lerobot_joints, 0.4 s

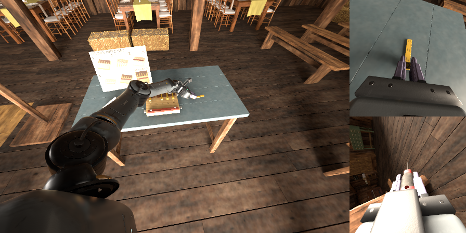R joints 47 131 -101 129 -19 -51 -130, 115 -715 123, 12 -75 -65, -35 58 -74, 32. L joints 64 58 -100 35 -5 31 -93, 647 659 21, 76 -13 -64, -17 -99 0, 15. Torso joints 433. Head 64 53. Camera 192 67 709, 26 55 -80, 90 -43 0
{"right_j1.pos": 47.2, "right_j2.pos": 130.5, "right_j3.pos": -101.2, "right_j4.pos": 128.9, "right_j5.pos": -19.4, "right_j6.pos": -50.8, "right_j7.pos": -129.7, "right_grip.pos": 34, "left_j1.pos": 63.6, "left_j2.pos": 58.0, "left_j3.pos": -100.0, "left_j4.pos": 35.3, "left_j5.pos": -5.2, "left_j6.pos": 31.1, "left_j7.pos": -92.9, "left_grip.pos": 16, "t1.pos": 433.4, "pan.pos": 64.4, "tilt.pos": 52.7}

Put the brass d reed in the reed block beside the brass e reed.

{"right_j1.pos": 47.2, "right_j2.pos": 130.6, "right_j3.pos": -101.4, "right_j4.pos": 128.9, "right_j5.pos": -19.2, "right_j6.pos": -50.8, "right_j7.pos": -129.9, "right_grip.pos": 0, "left_j1.pos": 69.0, "left_j2.pos": 64.5, "left_j3.pos": -101.2, "left_j4.pos": 46.9, "left_j5.pos": -10.3, "left_j6.pos": 24.4, "left_j7.pos": -92.9, "left_grip.pos": 0, "t1.pos": 433.5, "pan.pos": 64.4, "tilt.pos": 52.7}
